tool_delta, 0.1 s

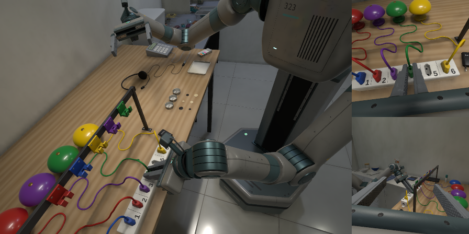R -198 294 647, 17 7 -98, -98 14 -16, 128. L -147 533 264, -69 68 25, 33 0 94, 13. Camera 596, -9 73 68, 99 12 0

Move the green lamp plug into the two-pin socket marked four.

R500500500500500500500 L502500498500500500518
